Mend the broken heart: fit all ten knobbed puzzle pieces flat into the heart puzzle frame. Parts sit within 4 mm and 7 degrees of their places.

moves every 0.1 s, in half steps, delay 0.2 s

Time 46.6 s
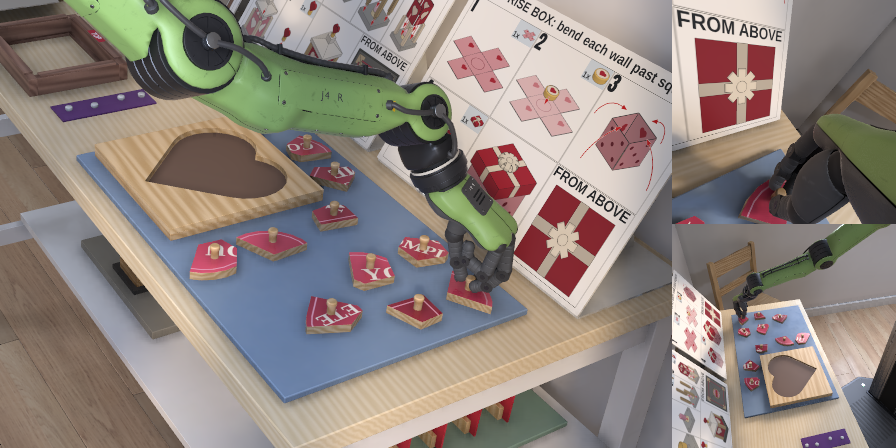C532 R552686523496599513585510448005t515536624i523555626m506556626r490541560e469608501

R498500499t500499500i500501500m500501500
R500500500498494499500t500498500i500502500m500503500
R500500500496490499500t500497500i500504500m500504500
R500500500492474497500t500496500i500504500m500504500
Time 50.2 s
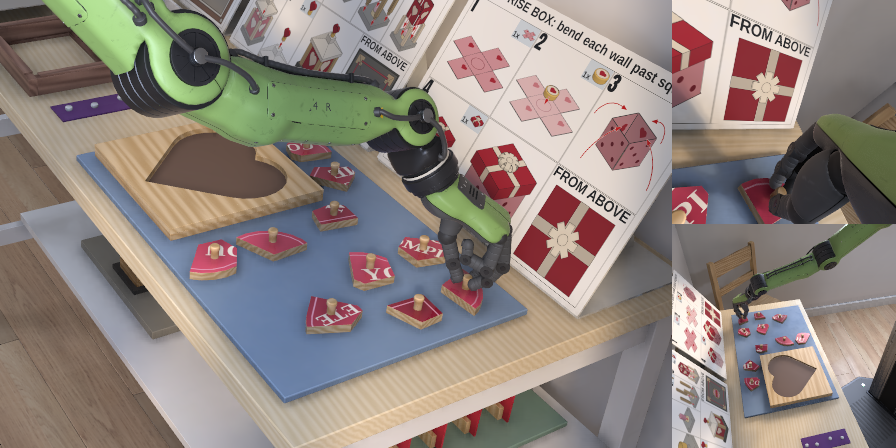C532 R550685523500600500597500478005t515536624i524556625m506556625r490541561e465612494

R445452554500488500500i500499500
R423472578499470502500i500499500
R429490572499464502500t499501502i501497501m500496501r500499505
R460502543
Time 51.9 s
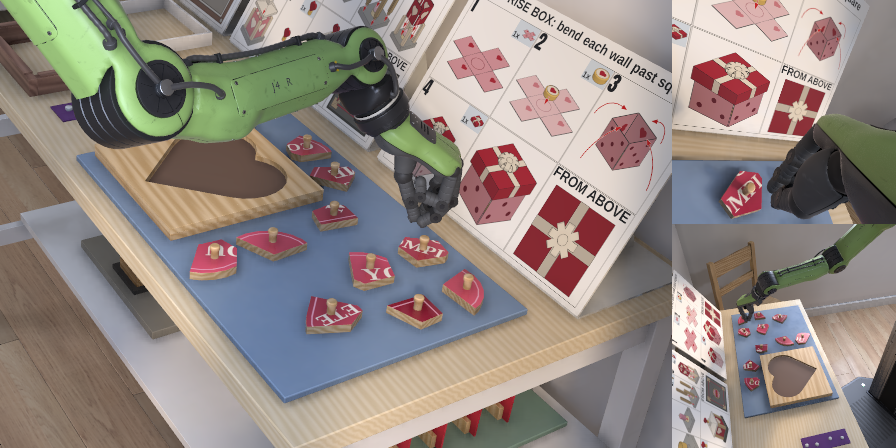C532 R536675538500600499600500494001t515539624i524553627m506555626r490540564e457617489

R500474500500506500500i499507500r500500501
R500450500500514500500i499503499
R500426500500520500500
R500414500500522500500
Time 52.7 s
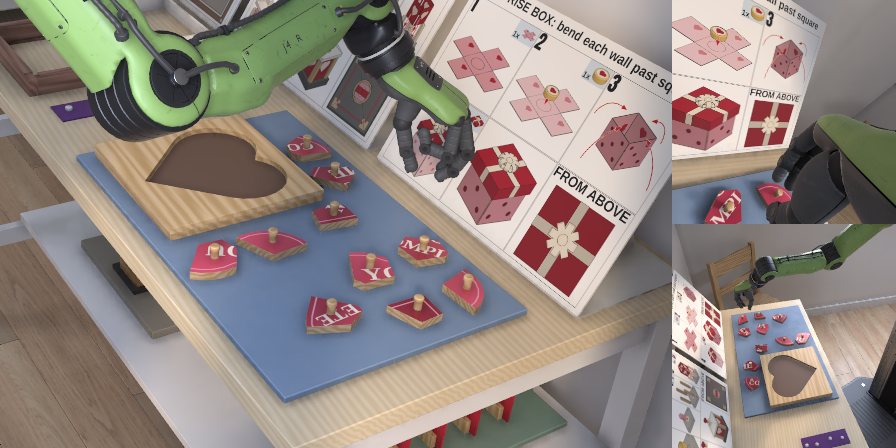C532 R536654538500600500597499476020t515529624i523564625m506565626r490540566e462613489

R500484500
hold
hold
hold
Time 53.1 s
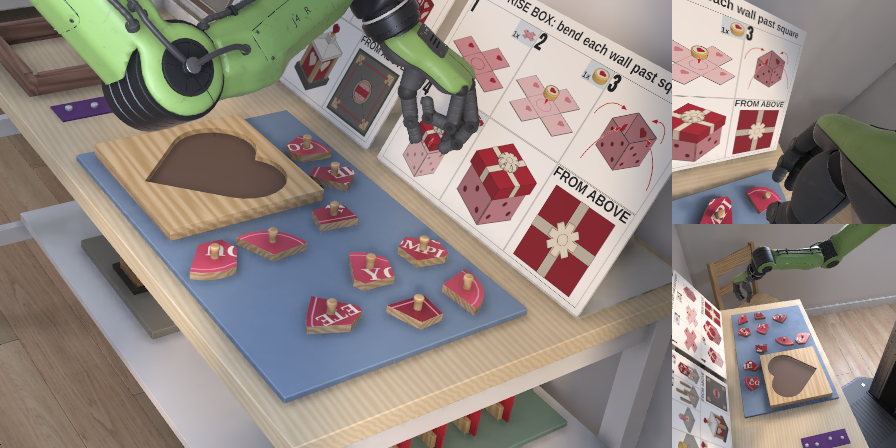C532 R536648538500600499596500471020t515529624i523564625m506565626r490540566e464612490

R500506500e500506500
R500520500e500520500
R499536502e498536499
R499550502e498546499
R500558500e496550499
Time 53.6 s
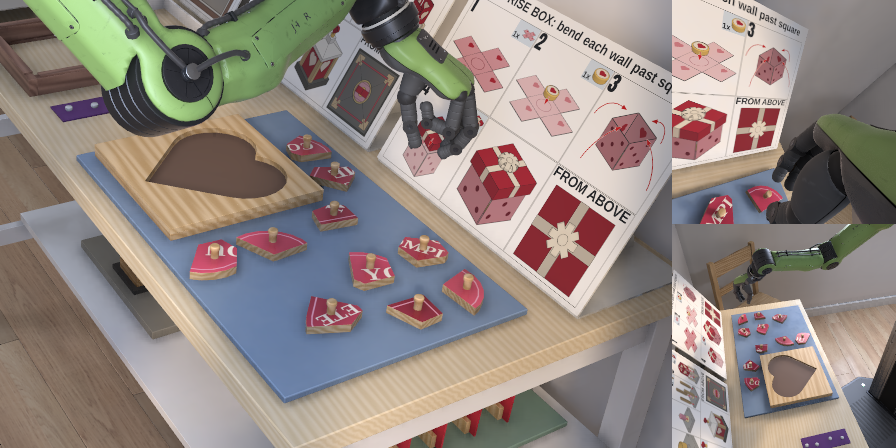C532 R536654538500600499596500471020t515529624i523564625m506565626r490540566e463616490

R500554500e498548499
R499548502e498546499
R499542502e500544500
R500544500e500544500
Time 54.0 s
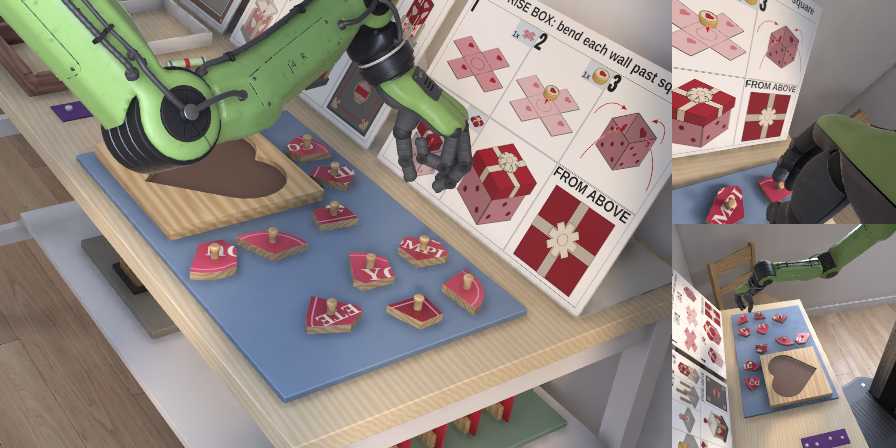C532 R536665538499600499596500471020t515529624i523564625m506565626r490540566e463627490

R500544500e500544500
R500536500e501544498
R499520502e503530500
hold
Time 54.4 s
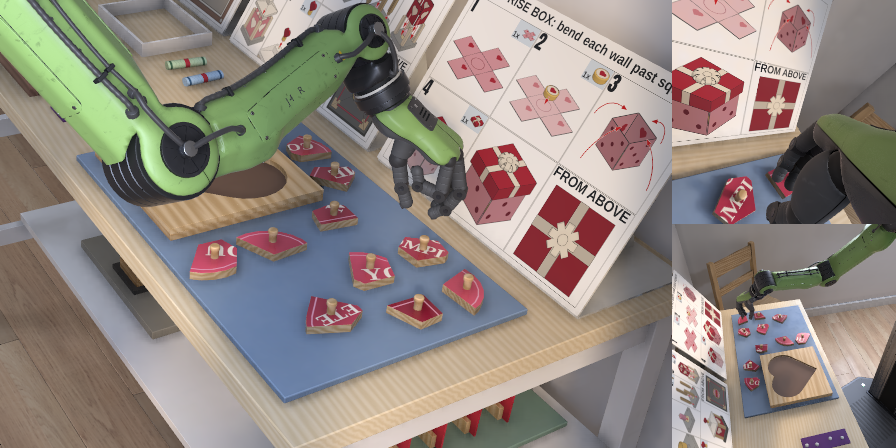C532 R536673538499600499596500471020t515529624i523564625m506565626r490540566e463636490

hold
hold
hold
hold
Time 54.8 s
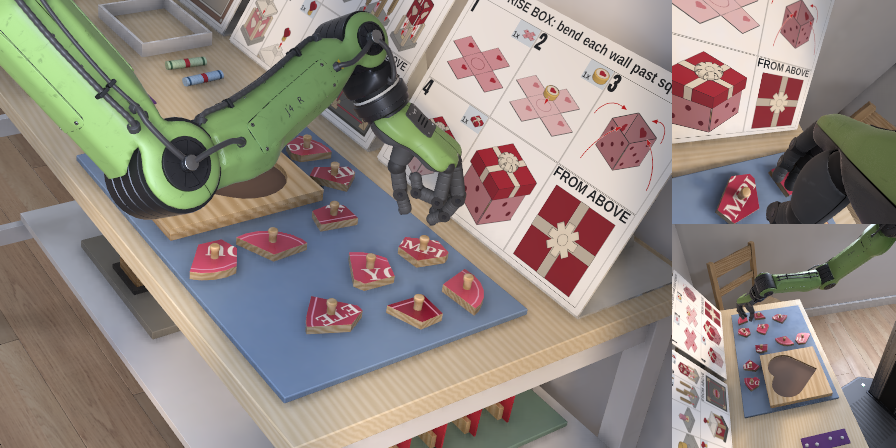C532 R536673538500600499596500471020t515529624i523564625m506565626r490540566e464637490

R518496498500502500500
R536490498501506498500
R558484497501506498500
R572482495500506500500
R581478493
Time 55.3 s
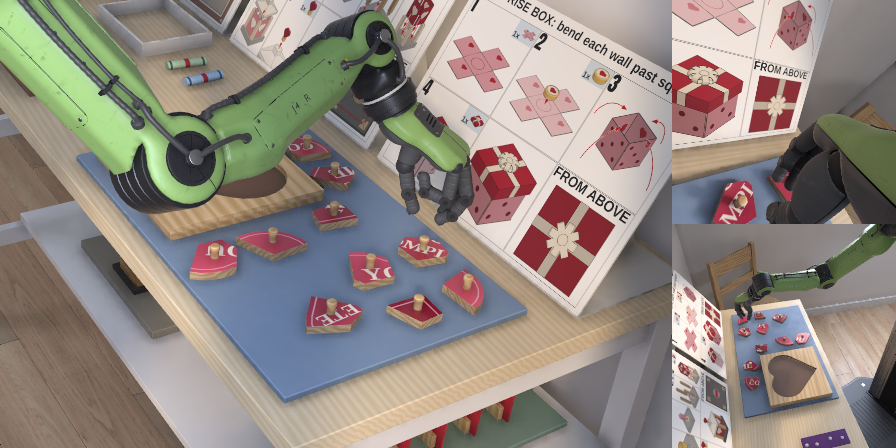C532 R542672538500600500595500468020t515529624i523564625m506565626r490540566e467635493

R578478494501500498500
R565480495501498498500
R553482494501496498500
R540486496501496498500
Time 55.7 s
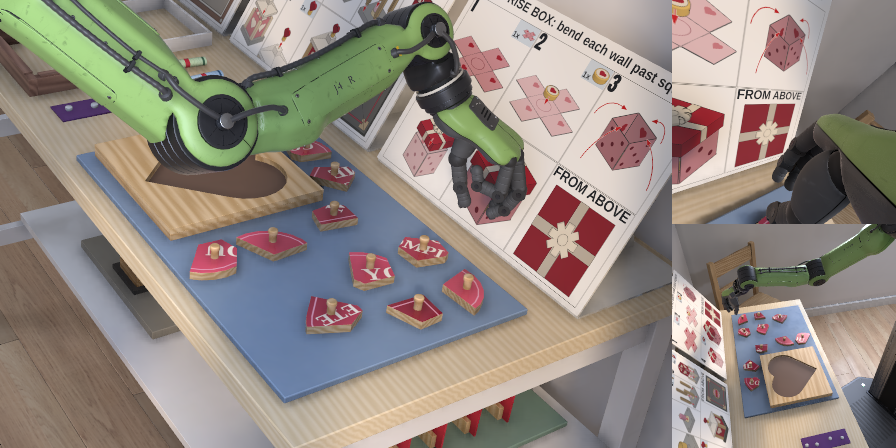C532 R557668537500600500594500467020t515529624i523564625m506565626r490540566e475626501

R530492496501496498500
R516496499
hold
hold
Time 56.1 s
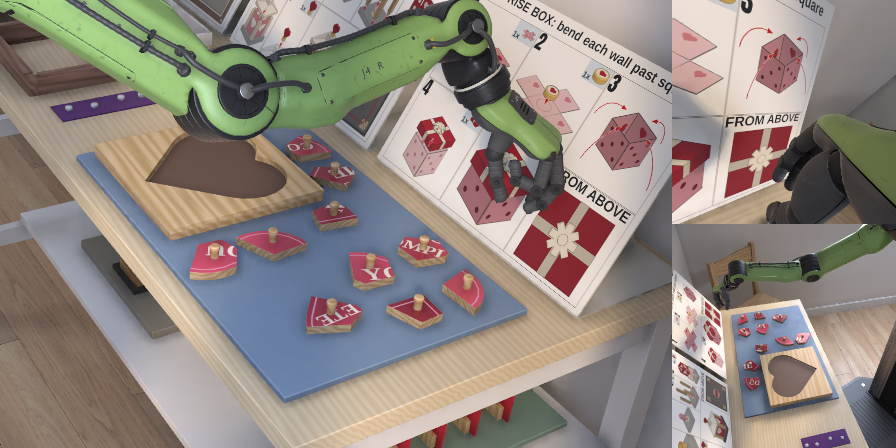C532 R565666536500600500595500470020t515529624i523564625m506565626r490540566e478622504

hold
R481506492500506500500t500506500i500496500m500494500
R460516484500514500500
R435526474500520500500t500506500i500495500m500494500
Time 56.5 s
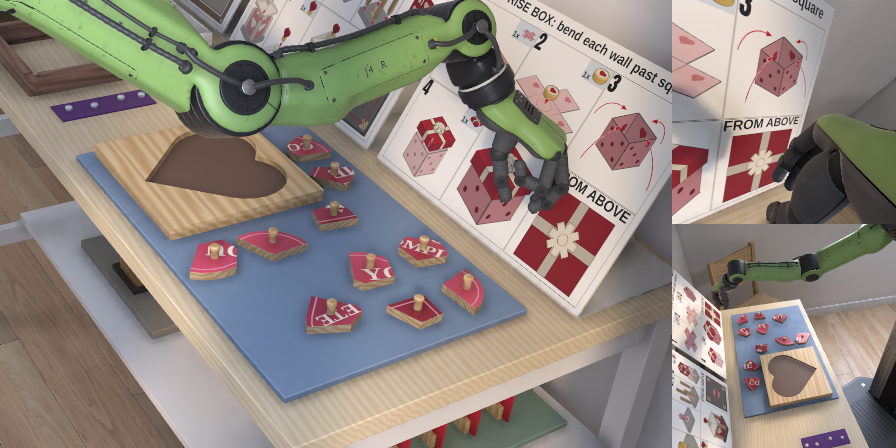C532 R564666536500600500595500468018t515531625i523563625m506563626r490540566e477623503

R418532467500524500500t500505500i500495500m500494500
R411538464500526500500t500505500i500495500m500494500
R414542466499524502500t500505500i500495500m500494500
R439550476499512502500t500505500i500495500
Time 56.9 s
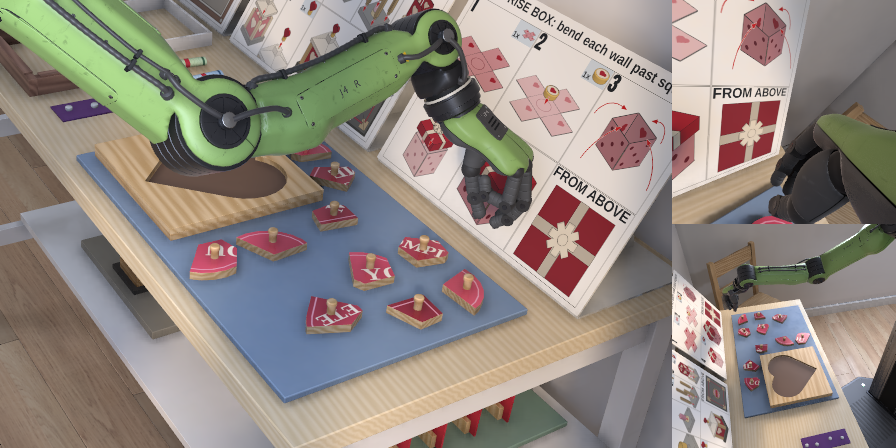C532 R551671530501600500590499455004t515537625i524558625m506556626r490540566e470632491

R466558489500496503500i500495500
R487554498499488502500t500505498i500498499m500497498r500500499
R499540502500488500500t500506498i499498499r500500497
R510520503
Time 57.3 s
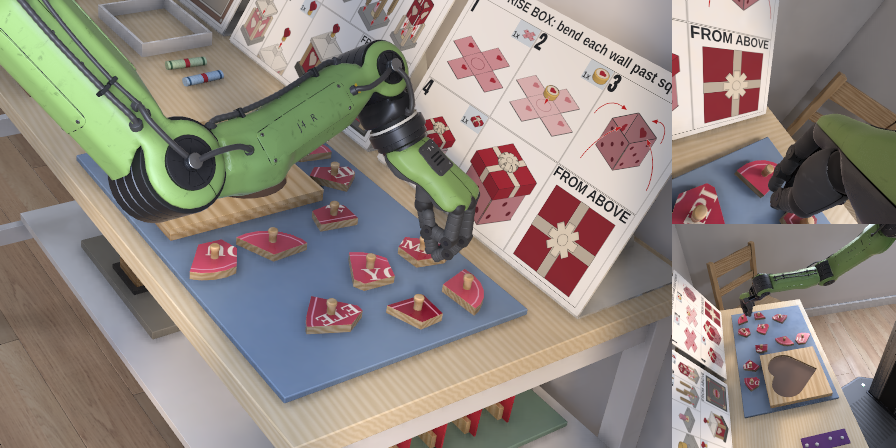C532 R540682526500600500587500451000t515541625i524552626m506552626r490540566e464637485

R518506503500498500500m500497499r500500497
R520496502r500501498
R520490502r500501498
R522488501500502500500
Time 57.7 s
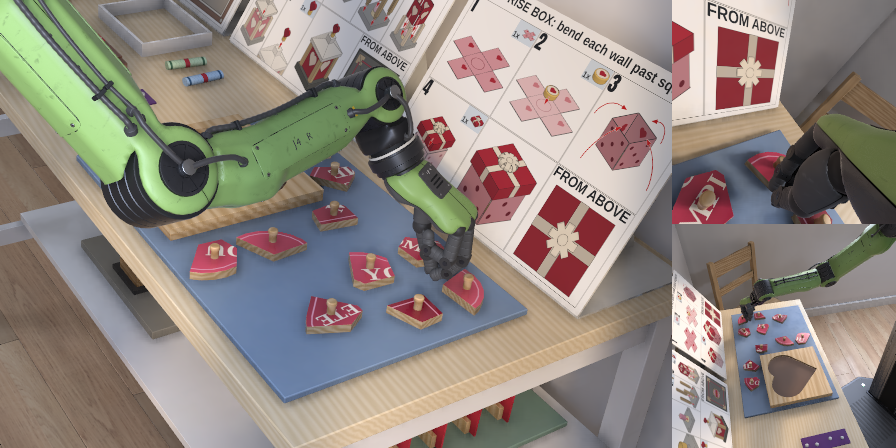C532 R542685526500600500589500455000t515543624i523552625m507551626r490541562e464636487

R522488501
R523492499
R523494499
R522496501500498500500
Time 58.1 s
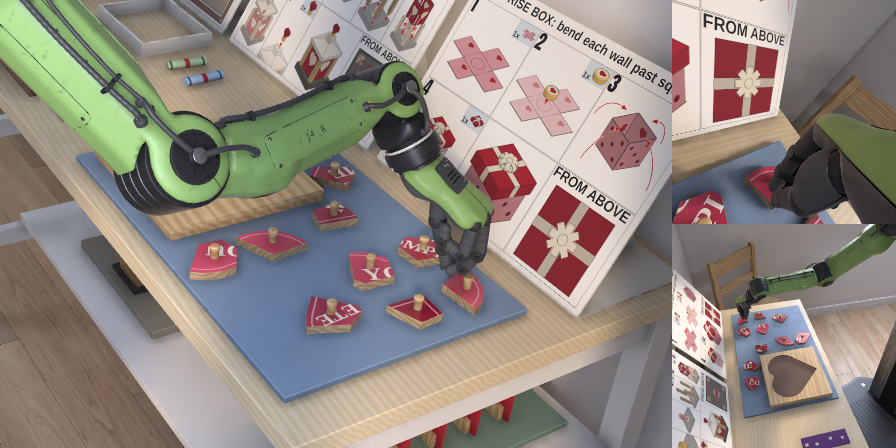C532 R547683526500600500589500454000t515543624i523552625m507551626r490541561e467634490

R522498501500496500500
R522502501500494500500
R523502499501494498500
R523504499501494498500
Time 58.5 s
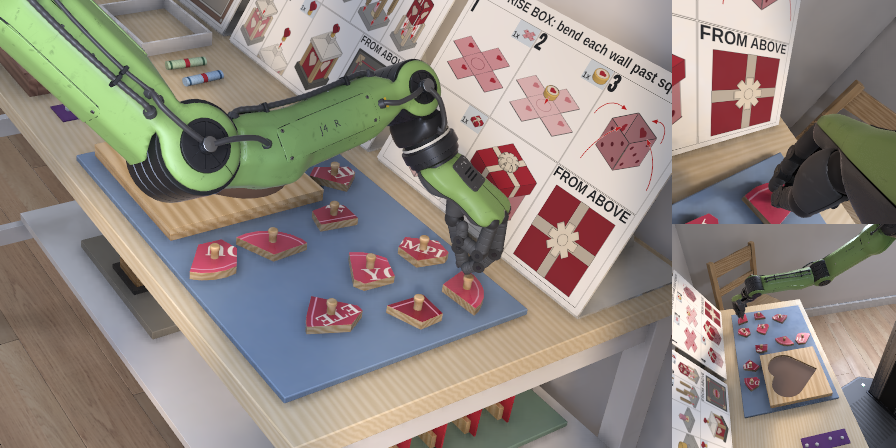C532 R552683526500600500590500457000t515543624i523552625m507551626r490541561e469632492

R523504499500494500500
R522504501500494500500
R520502502
R512502501500498500500
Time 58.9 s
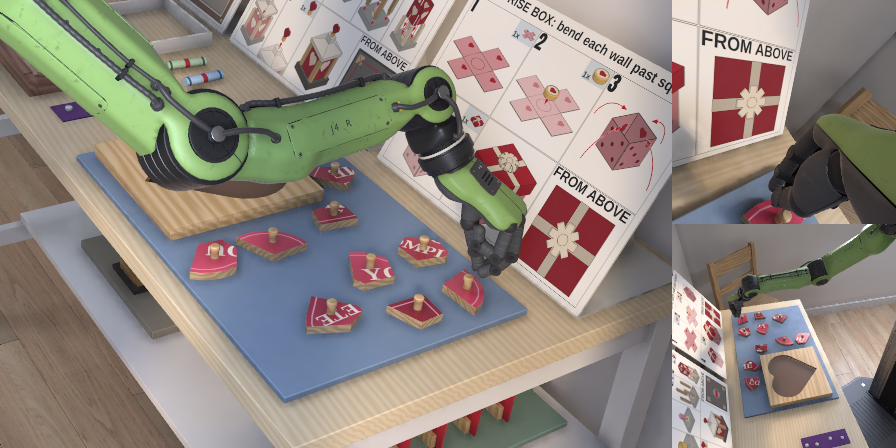C532 R557684527500600500592500460000t515543624i523552625m507551626r490541561e471630495

Rt500504498m499498499
hold
hold
R500498500
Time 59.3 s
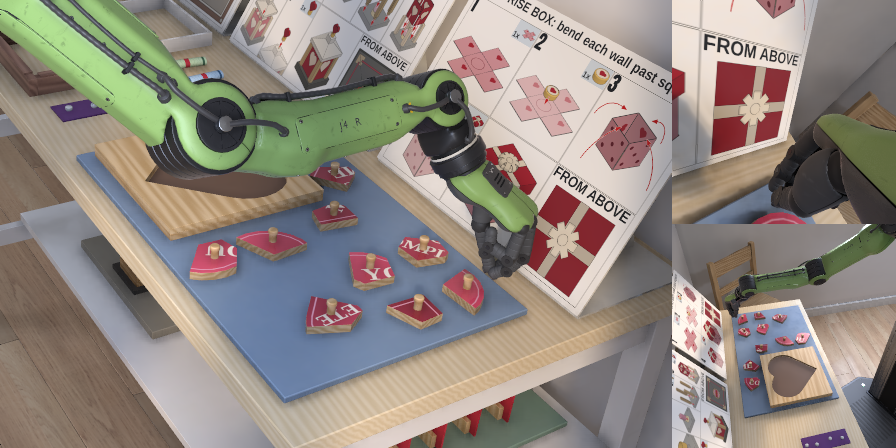C532 R558684527500600500592500461000t515543624i523552625m506551626r490541561e472630497

R500496500t500501500i500502500m500501499r500500501
Rt500493501i501508500m501508500r500499503
R500496500t500488500i501509500m500511500r500499505
R500484500500504500500t500488500i500509500m500511500
R500468500500508500500
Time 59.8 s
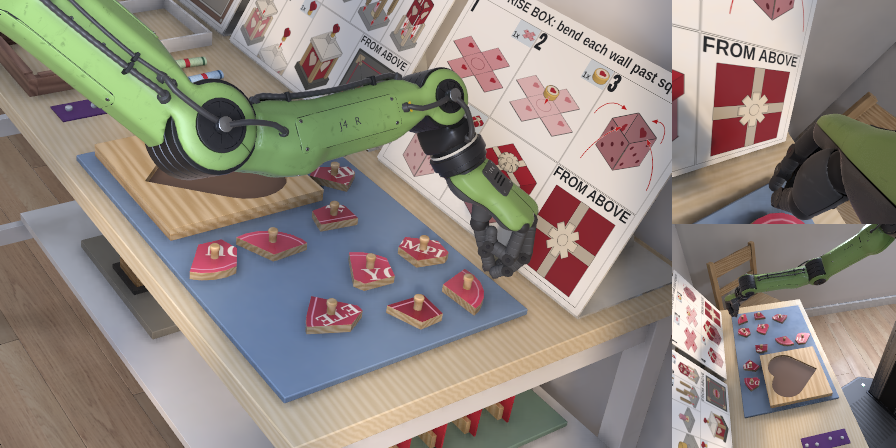C532 R558684527500600500592500461002t515539624i524557625m506556625r490541563e472630496

R499450494500514500500
R499440487500520500500
R500440483500522500500
R500450483500520500500
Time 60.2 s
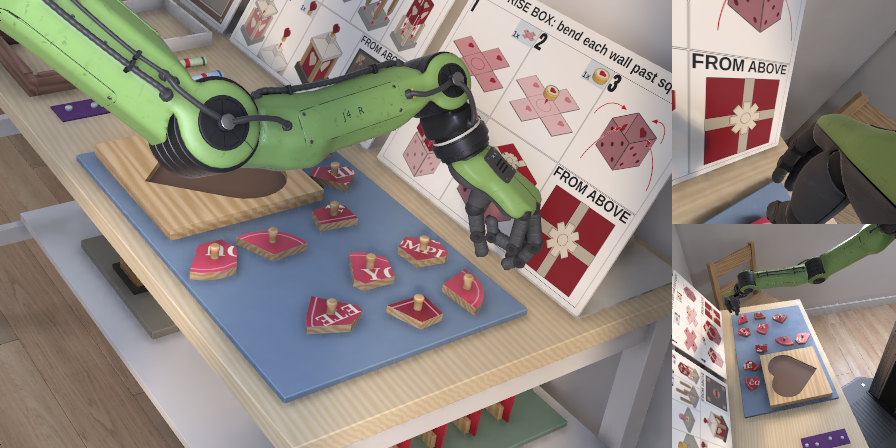C532 R558676526500600500589500454019t515530624i523564625m506564625r490540566e474627495

R499462487500514500500
R500474490500510500500
R499484494
R500494497
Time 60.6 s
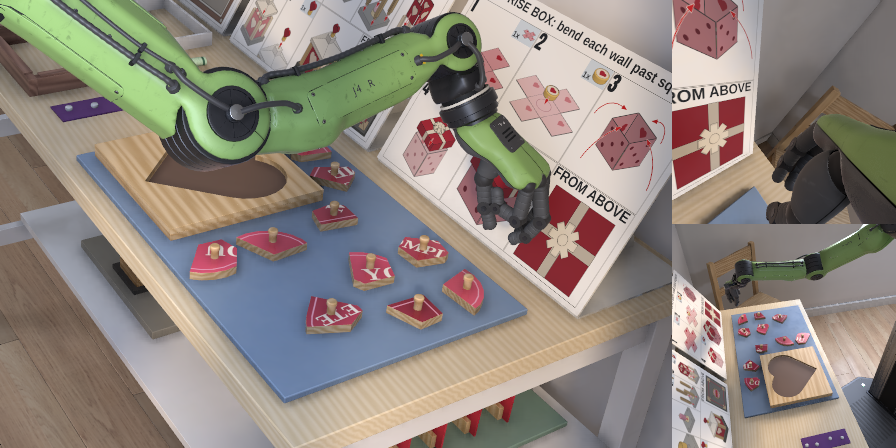C532 R558666523501600500582500443020t515529624i523564625m506564625r490540566e476625494

hold
hold
R490516503497494500500
R479536505496486499500
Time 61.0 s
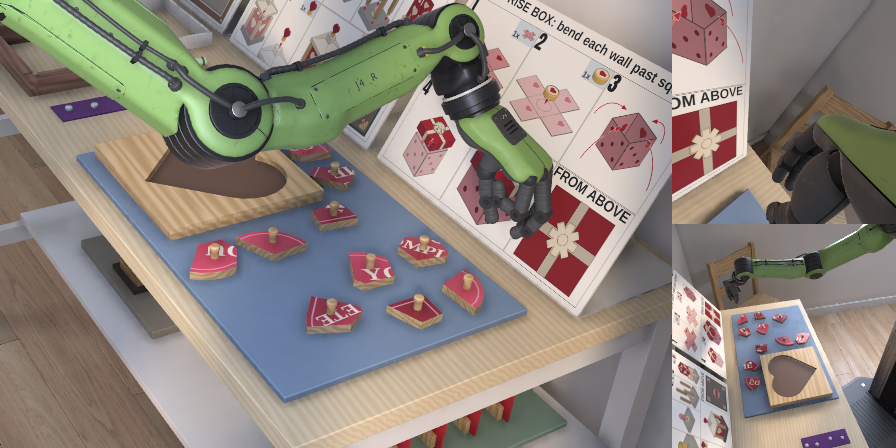C532 R558665522500600500582500442020t515529624i523564625m506564625r490540566e476625494

R470556508493474500500
R465566507491468499500
R471566506494468498500
R481560506497472498500t500503500i500498500m500498500
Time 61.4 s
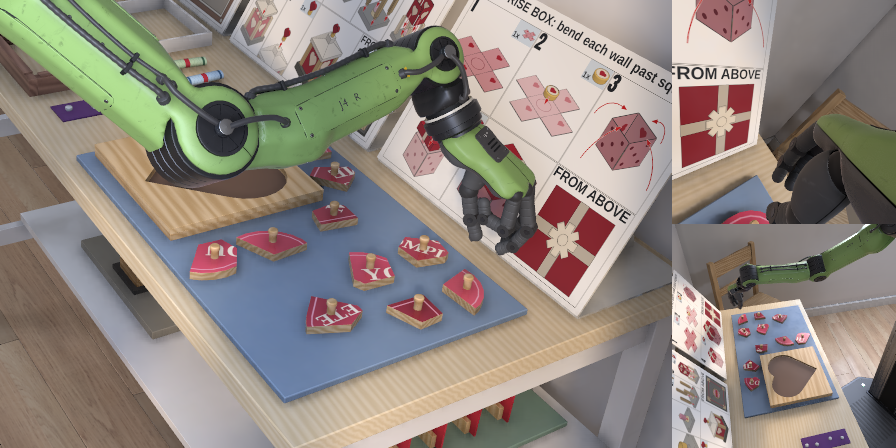C532 R553676523501600495590497456020t515529624i523564625m506564625r490540566e471630490

R492546504497478498500t500504500i500499500m500499500r500500499
R496534502498484499500t500502500i500498500m500498500r500500501
R499518502t500503500r500500499
R499506502500498500500t500499500i500501500m500501500r500500501
